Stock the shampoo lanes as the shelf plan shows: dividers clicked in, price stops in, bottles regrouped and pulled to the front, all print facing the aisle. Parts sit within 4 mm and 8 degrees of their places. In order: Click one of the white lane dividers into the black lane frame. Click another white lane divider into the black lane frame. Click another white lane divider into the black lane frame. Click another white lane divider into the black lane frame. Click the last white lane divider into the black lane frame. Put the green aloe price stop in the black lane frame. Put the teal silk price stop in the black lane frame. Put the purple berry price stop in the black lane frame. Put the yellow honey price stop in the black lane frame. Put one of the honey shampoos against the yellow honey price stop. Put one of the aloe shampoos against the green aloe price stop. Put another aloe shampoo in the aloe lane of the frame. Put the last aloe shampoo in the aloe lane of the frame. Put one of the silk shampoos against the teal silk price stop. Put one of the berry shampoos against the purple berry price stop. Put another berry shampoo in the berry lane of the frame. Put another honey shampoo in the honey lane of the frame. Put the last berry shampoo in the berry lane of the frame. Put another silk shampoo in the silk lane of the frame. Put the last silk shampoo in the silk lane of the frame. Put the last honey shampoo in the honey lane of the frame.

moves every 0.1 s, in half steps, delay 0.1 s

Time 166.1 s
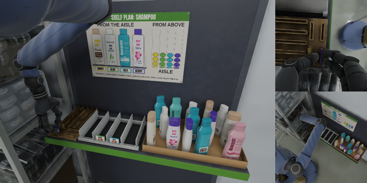C526 R386637425514599497475500403012t500482676i515517678m485516678e463495404

hold
Rt500504500i500496500m500495500
hold
Rt500504500i500496500m500495500
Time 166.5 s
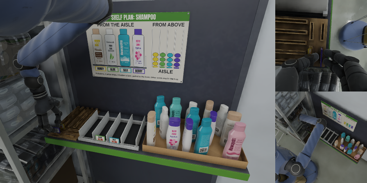C526 R386637425514599497475500403011t500483676i515516678m485516678e463495404

Rt500504500i500496500m500495500
Rt500504500i500496500m500495500
Rt500499500i500496500m500499500
Rt500505498i500497499m500495498
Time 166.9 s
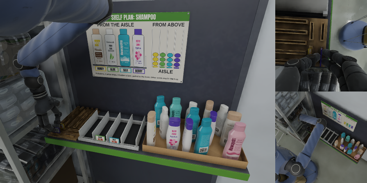C526 R386637425514599497475500403002t500487677i515511678m485511679e463495404

Rt500516492i500490495m500487494
Rt500526486i500483491m500480490
Rt500528484i500480490m500477488
hold
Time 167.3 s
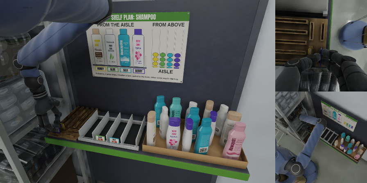C526 R386637425514599497475500403000t500489676i515510677m485510678e463495404

Rt500526485
hold
R498486499
R498462499
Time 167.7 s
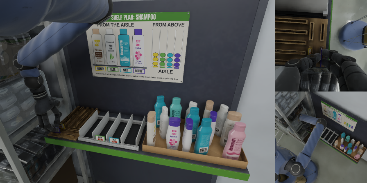C526 R386637425514599497475500403000t500489675i515510677m485509678e463495404

R499438497
R502420497
R523426491e533450497
R558448482e559460492
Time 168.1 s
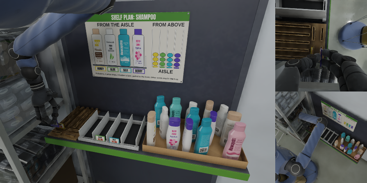C526 R387623425513599497475501403000t500489675i515510677m485509678e466487404

R591474475497500501500e588472487
R615490471
R623496469
R624500465496500500500
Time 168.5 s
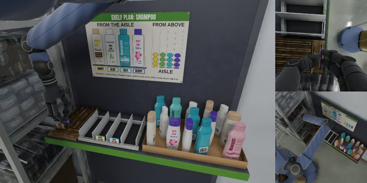C526 R408618420513599497475500403000t500490675i515510677m485509678e484479401

R621498465e610486465
R621498465e606484460
R620498467e610486453
R622496468498500499500e609490448
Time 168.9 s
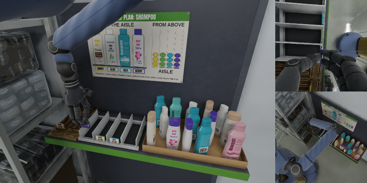C526 R435619413513599496475499403000t500490675i515510677m485509678e509476393

R623498466e607490442
R620498467497500501500e600490438
R620498467e596490433
R619496469498500499500e598490427
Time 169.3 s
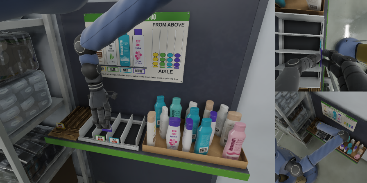C526 R463619406512599494476498403000t500490675i515510677m485509678e532473381

R604508471498500499500
R578528478e566540447
R546546487e546568465
R519558493e520564487
